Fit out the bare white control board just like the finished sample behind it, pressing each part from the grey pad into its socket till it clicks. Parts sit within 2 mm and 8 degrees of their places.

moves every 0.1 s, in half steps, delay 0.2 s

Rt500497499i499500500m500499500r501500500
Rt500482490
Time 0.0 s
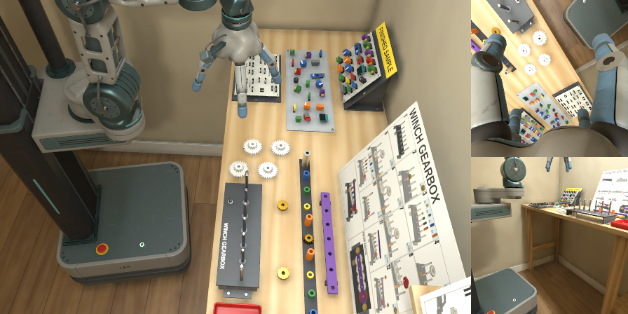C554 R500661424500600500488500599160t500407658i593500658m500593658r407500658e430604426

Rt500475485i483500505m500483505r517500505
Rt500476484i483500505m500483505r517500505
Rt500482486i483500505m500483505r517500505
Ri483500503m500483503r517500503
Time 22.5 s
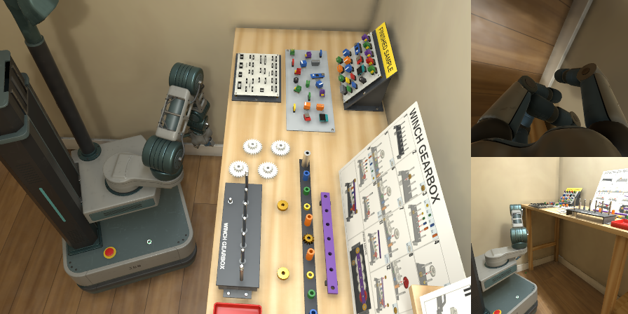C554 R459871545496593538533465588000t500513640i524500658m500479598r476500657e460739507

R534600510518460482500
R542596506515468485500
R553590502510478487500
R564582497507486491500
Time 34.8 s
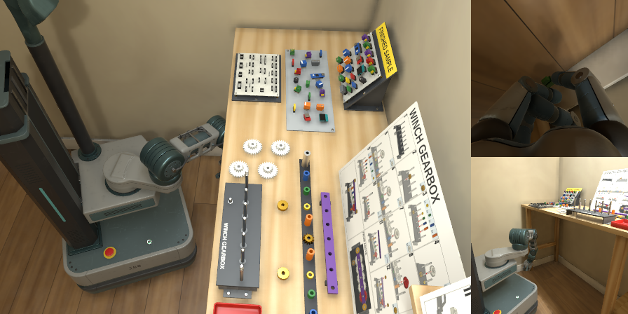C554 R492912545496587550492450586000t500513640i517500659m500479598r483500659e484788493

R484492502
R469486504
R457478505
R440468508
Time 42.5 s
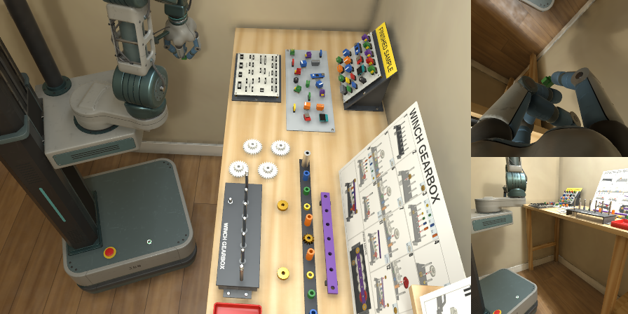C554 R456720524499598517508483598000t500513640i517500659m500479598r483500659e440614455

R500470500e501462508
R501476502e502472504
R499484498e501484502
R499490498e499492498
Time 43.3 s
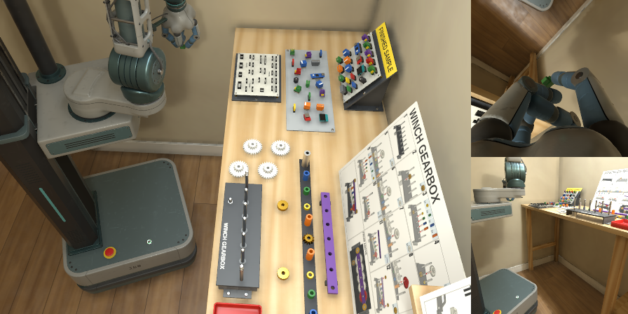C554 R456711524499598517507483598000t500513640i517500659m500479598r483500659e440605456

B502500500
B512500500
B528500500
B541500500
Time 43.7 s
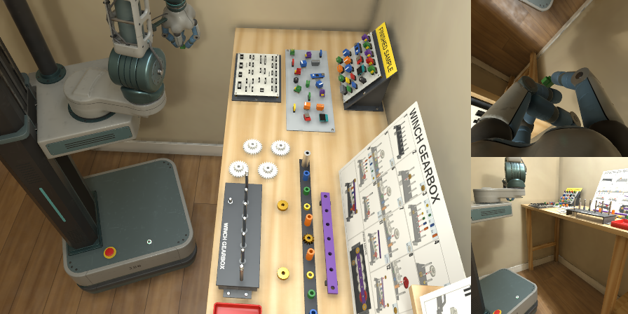C554 R456711524499598517507483598000t500513640i517500659m500479598r483500659e443605457

B546500500
B543500500
B532500500
B517500500
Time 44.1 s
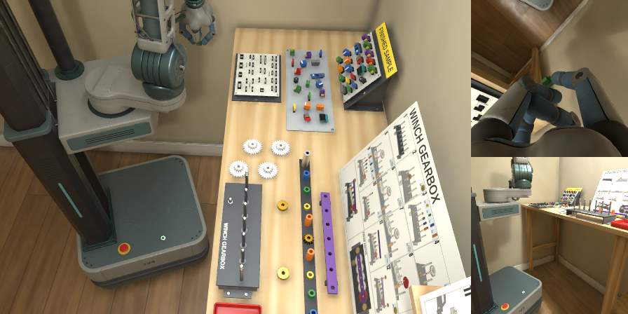C554 R474711529499598517507483598000t500513640i517500659m500479598r483500659e461605462

hold
hold
hold
hold
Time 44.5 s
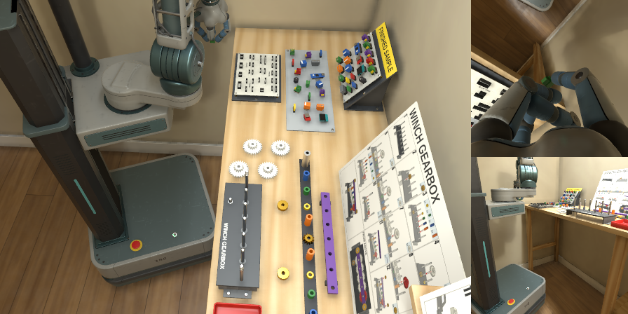C554 R480711531498598517507483598000t500513640i517500659m500479598r483500659e465605464

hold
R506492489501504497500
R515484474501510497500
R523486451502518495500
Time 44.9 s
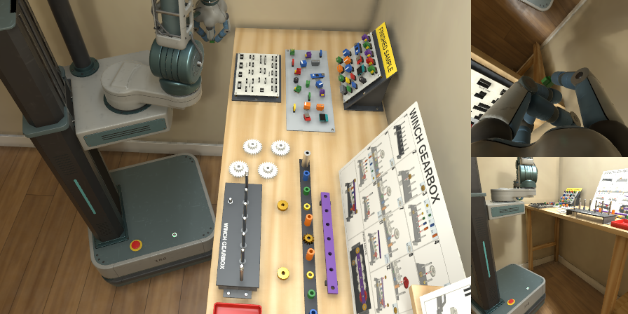C554 R480711531499598517508483598000t500513640i517500659m500479598r483500659e464605462

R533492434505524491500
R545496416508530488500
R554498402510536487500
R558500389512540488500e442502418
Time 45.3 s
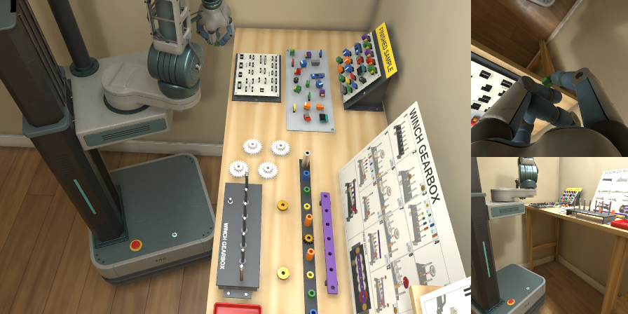C554 R486709519507598520521479595000t500513640i517500659m500479598r484500658e460604448

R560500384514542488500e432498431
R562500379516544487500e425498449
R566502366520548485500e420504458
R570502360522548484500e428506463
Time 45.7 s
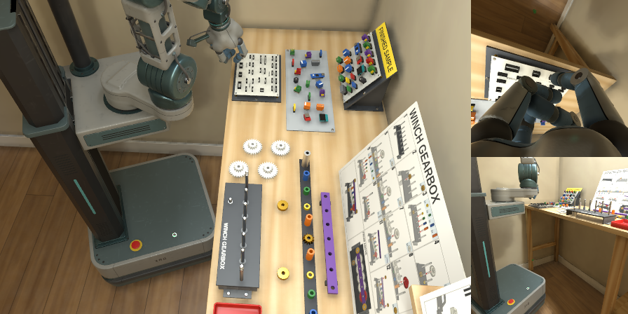C554 R499708498520595525543468584000t500513640i516500658m500479598r485500658e449604434

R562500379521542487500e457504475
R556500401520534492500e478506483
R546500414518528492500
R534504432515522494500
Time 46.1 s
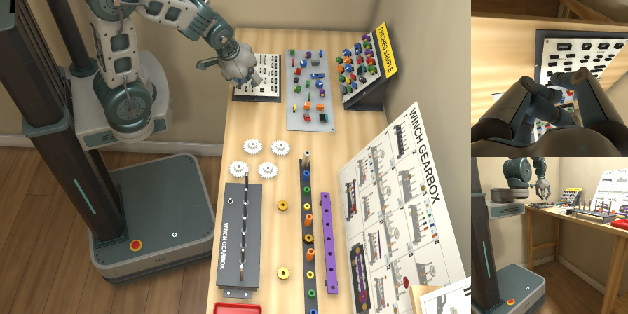C554 R513709471538588529564452560000t500513640i516500658m500479598r485500658e438605428

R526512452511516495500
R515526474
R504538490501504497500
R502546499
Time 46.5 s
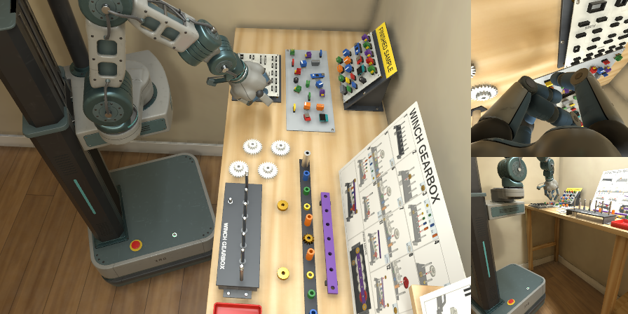C554 R520710458546583532570444545000t500513640i516500658m500479598r485500658e441607426

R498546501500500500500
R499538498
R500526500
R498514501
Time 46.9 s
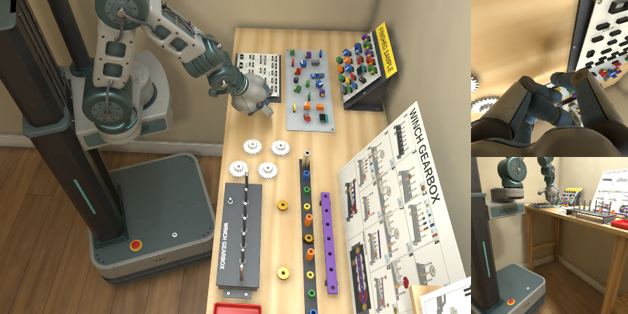C554 R520720458546583532570444545000t500513640i516500658m500479598r485500658e449609427

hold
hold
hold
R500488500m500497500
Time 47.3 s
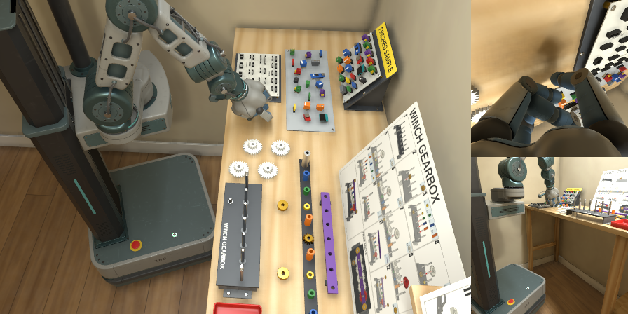C554 R520723458547583532569444545000t500513640i516500658m500479598r485500658e450610427

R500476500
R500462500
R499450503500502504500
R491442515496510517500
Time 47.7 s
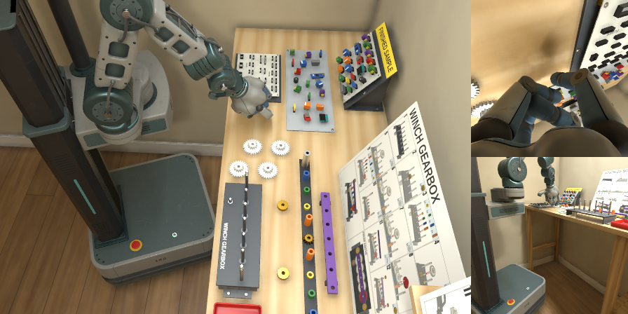C554 R520718458547583532569444545000t500513640i516500658m500479598r485500658e446608426

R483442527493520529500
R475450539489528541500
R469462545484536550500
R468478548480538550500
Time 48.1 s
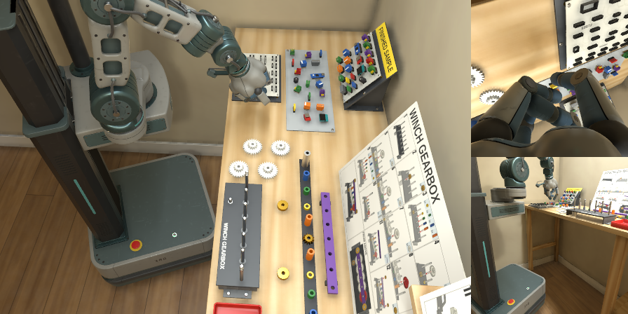C554 R516706462533592523584461536000t500513640i516500658m500479598r485500658e439605427

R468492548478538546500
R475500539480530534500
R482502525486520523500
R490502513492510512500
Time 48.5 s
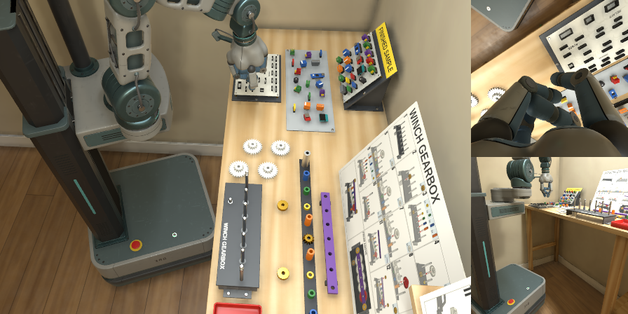C554 R509703471506600503599494515000t500513640i516500658m500479598r485500658e450606434

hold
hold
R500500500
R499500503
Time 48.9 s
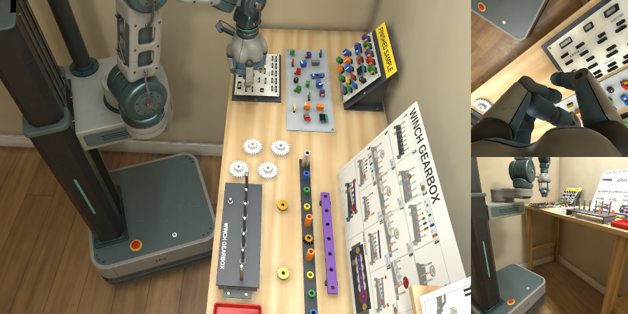C554 R508703472501600500599499511000t500513640i516500658m500479598r485500658e453606437

R492502516501502502500
R482504534501504502500
R469508561500506500500e502506521
R457512585500508500500e504508531
R444514604500510500500
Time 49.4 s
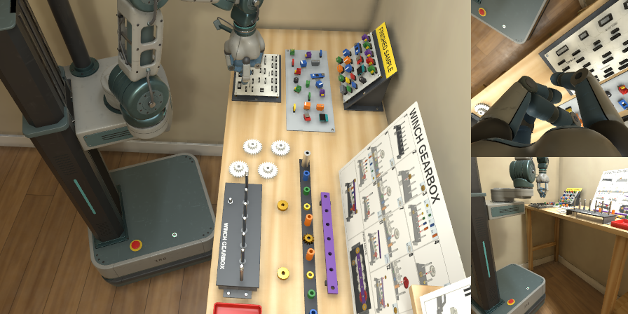C554 R504704480500600500600500508000t500513640i515500658m500479598r485500658e454607439

R440516616500510500500
R437516619500510500500
R437516619502510499500
R441516609503510501500
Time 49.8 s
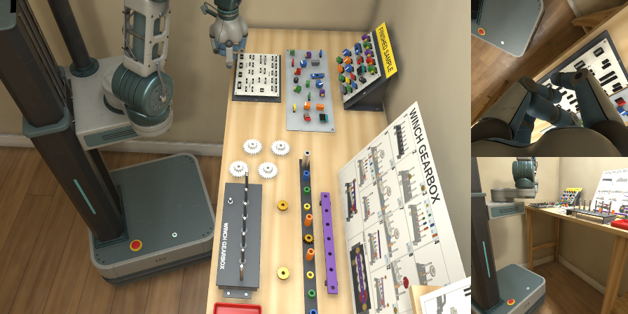C554 R491708504500600499600500501000t500513640i516500658m500479598r485500658e458608451

R449514595503508501500
R464508569503506501500e502518547
R477504544502504499500
R489502520
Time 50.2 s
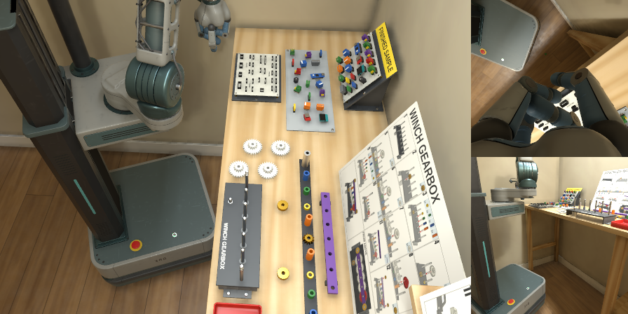C554 R480711525500600499600500494000t500513640i516500658m500479598r485500658e460612464

hold
hold
hold
hold
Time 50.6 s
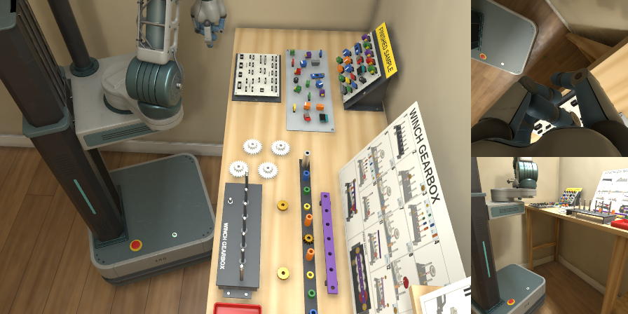C554 R479711527501600500600499494000t500513640i515500658m500479598r485500658e460613466

Ri507500500r493500500
hold
Rr493500500
Ri505500499r495500499
Ri503500499
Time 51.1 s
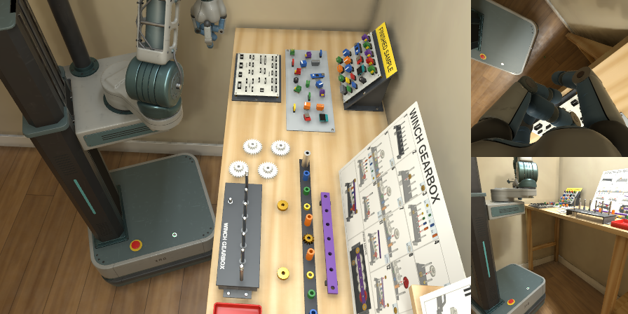C554 R479711527501600500600500494000t500513640i521500658m500479598r480500658e460613466

hold
Rr499500500
hold
hold
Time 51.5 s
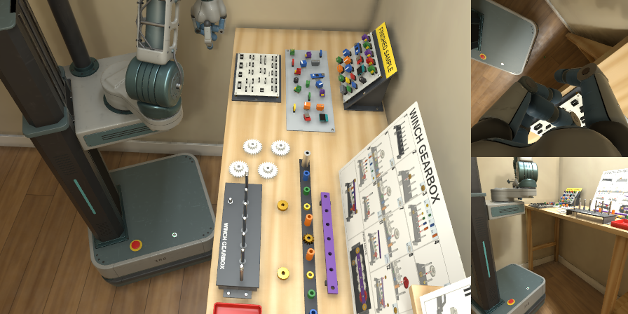C554 R479711527501600500600500494000t500513640i524500657m500479598r476500657e460613466

B496500500
B484500500
B470500500
R495498498500500500500 B463500500
B467500500
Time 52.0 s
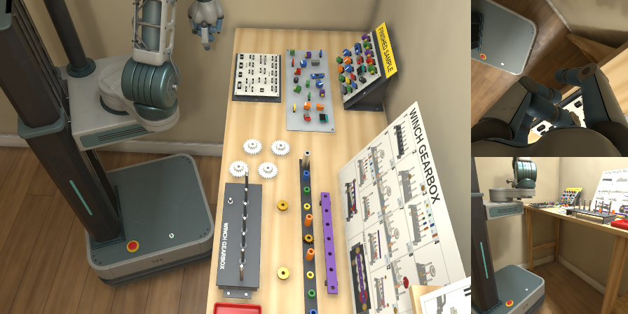C554 R472711525500600500600500494000t500513640i524500657m500479598r476500657e453613464

B480500500
hold
hold
hold
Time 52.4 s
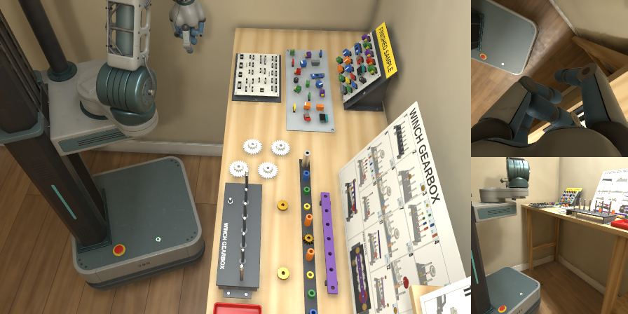C554 R463711522500600500600500494000t500513640i524500657m500479598r476500657e444613461

hold
hold
hold
R500502500
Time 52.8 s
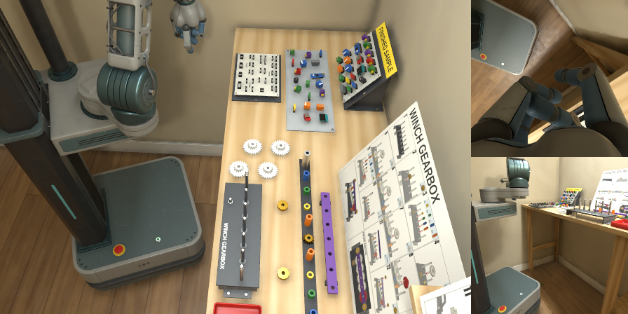C554 R463711522500600500600500494000t500513640i524500657m500479598r476500657e444613461

R500506500
R500512500e500514500
R500518500e499522498
R500524500e499528498
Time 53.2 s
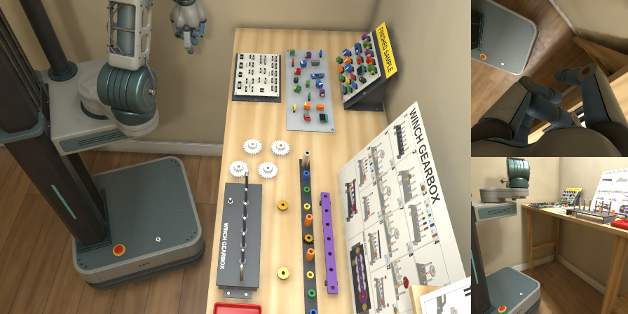C554 R463713522500600500600500494000t500513640i524500657m500479598r476500657e444614461

R500530500e500532500
R500538500e500538500
R500544500e501542502
R500550500e501544502
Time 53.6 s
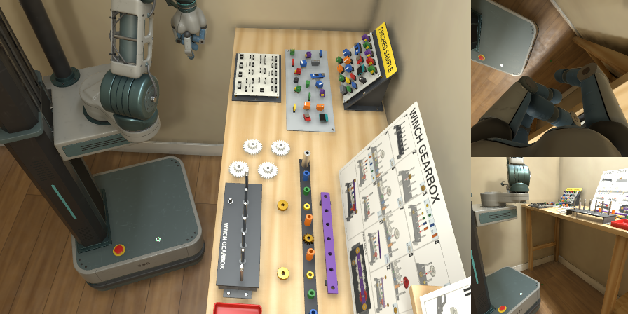C554 R463719522500600500600500494000t500513640i524500657m500479598r476500657e444621461

R500552500e501544502
R500546500e501544502
R500544500e500542500
R500542500e500542500
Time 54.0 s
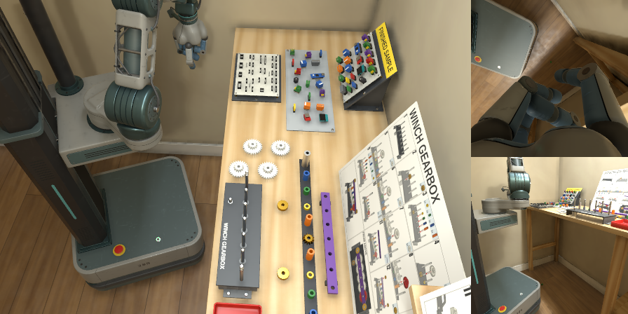C554 R463730522500600500600500494000t500513640i524500657m500479598r476500657e444630462

R500540500e499542498
R500540500e499542498
R500542500e500542500
R500544500e500542500
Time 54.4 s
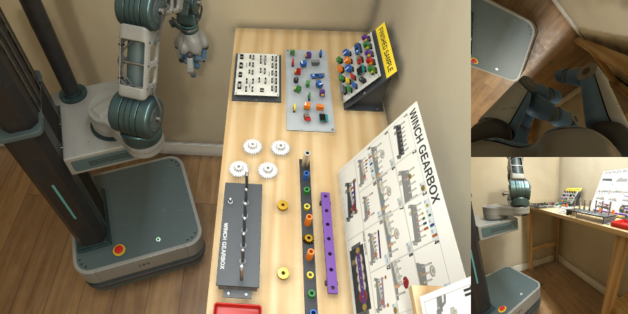C554 R463739522500600500600500493000t500513640i524500657m500479598r476500657e444640462

R500540500e500542500
R500542500e500542500
R500540500e500542500
R500544500e500542500
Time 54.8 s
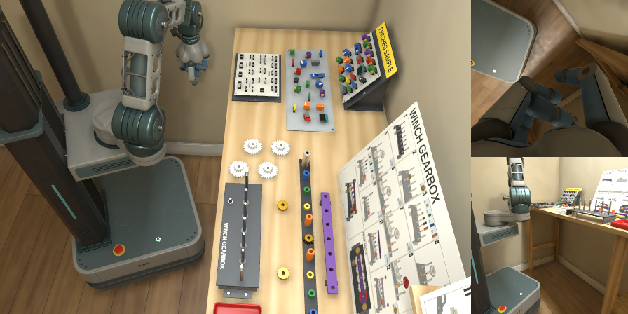C554 R463748522500600500600500494000t500513640i524500657m500479598r476500657e444649462

R500542500e500542500
R500540500e499542498
R500542500e500542500
R500542500e500542500
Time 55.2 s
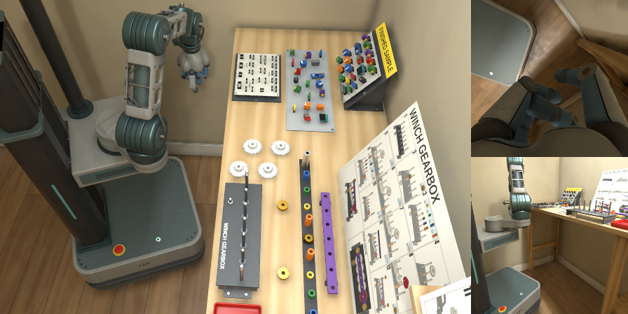C554 R463758522500600500600500494000t500513640i524500657m500479598r476500657e444658462

R500540500e500542500
R500542500e500542500
R500542500e500542500
R500540500e499542498
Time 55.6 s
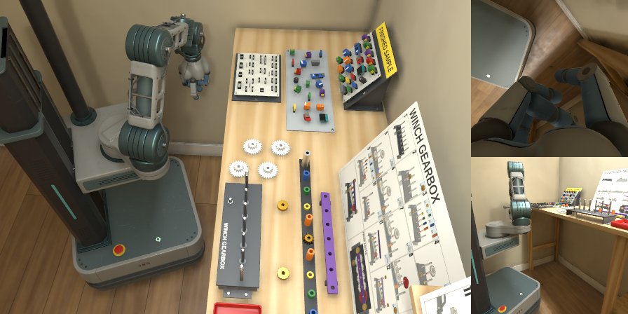C554 R463767522500600500600500494000t500513640i524500657m500479598r476500657e444667462

R500542500e500542500
R500542500e500540500
R500542500e500540500
R500540500e499540498
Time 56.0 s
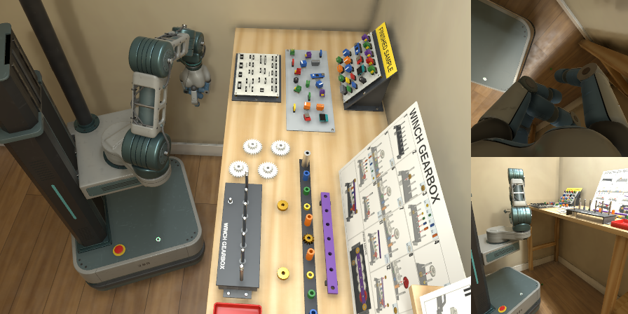C554 R463776522500600500600500494000t500513640i524500657m500479598r476500657e444676462

R500540500e500540500
R500538500e499540498
R500542500e500542500
R500542500e500542500
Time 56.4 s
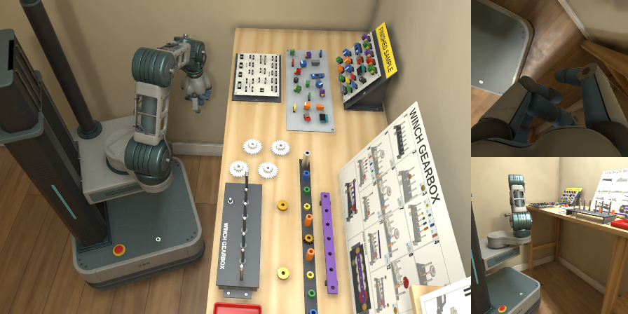C554 R463785522500600500600500494000t500513640i524500657m500479598r476500657e444685462

R500540500e500540500
R500540500e500540500
R500540500e500540500
R500540500e499540498
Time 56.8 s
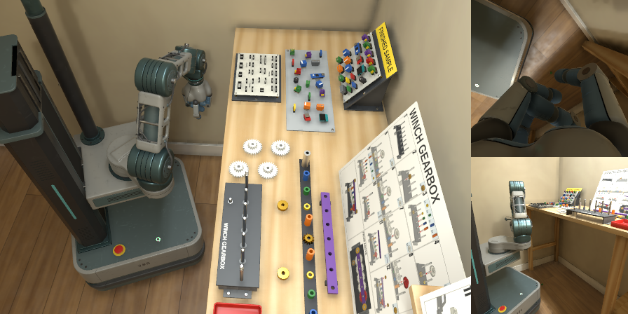C554 R463794522500600500600500494000t500513640i524500657m500479598r476500657e444694462

R500540500e500540500
R500540500e500540500
R500540500e500540500
R500536500e499540498
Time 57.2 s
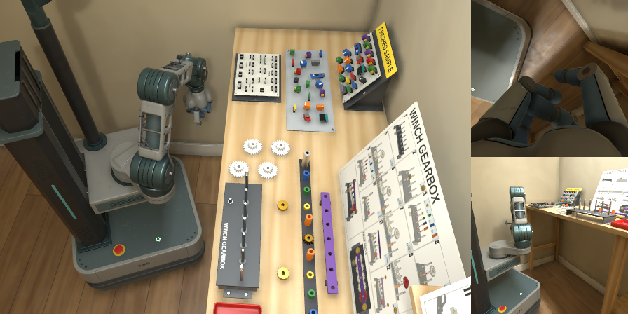C554 R463803522500600500600500494000t500513640i524500657m500479598r476500657e444703462

R500530500e498538496
R500524500e500532494
R500520500e501522497
R499514498e500514500
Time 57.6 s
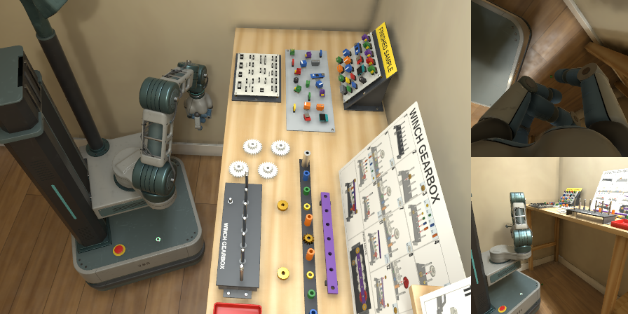C554 R463809522500600500600500494000t500513640i524500657m500479598r476500657e444711461

hold
hold
hold
R500504500
R500516500e500516500
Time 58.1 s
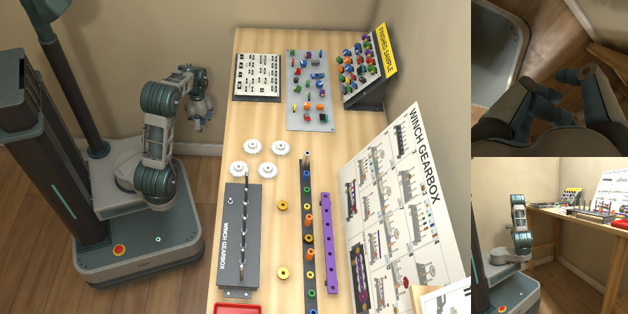C554 R463811522500600500600500494000t500513640i524500657m500479598r476500657e444713461

R500534500e500534500
R500546500e500544500
R500546500e501544502
R500540500e500542500
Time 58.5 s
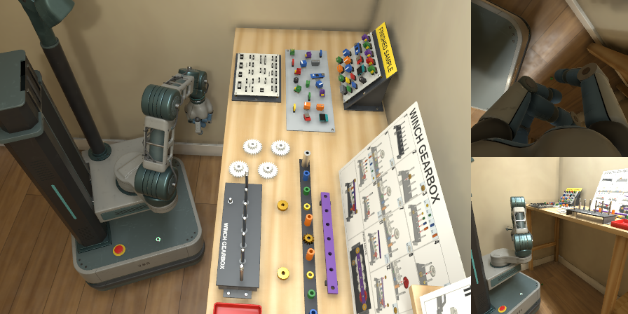C554 R463817522500600500600500494000t500513640i524500657m500479598r476500657e444719461

R501528502e499532498
hold
hold
hold
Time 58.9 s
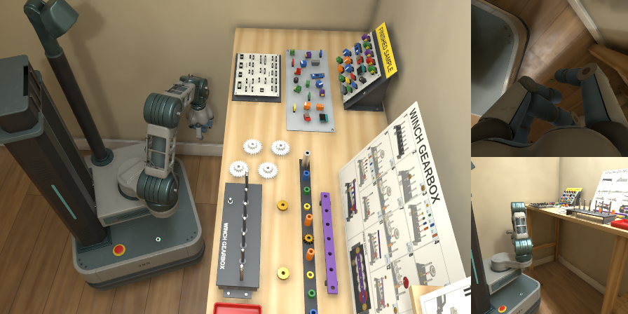C554 R463823522500600500600500494000t500513640i524500657m500479598r476500657e444725461

hold
hold
R501512497
R505526496
R508546492499502498500
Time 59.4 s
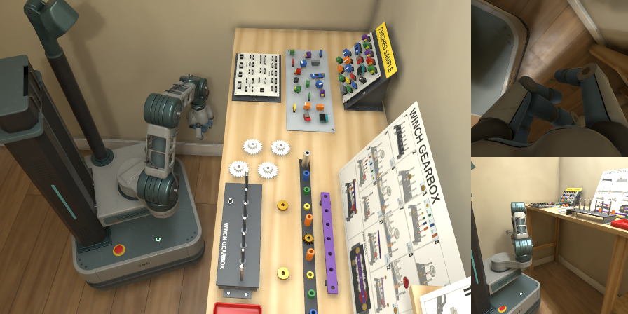C554 R463824522500600500600500494000t500513640i524500657m500479598r476500657e444725461

R509566490497506497500
R512584488493510494500
R516598487492514490500
R519602483488518486500
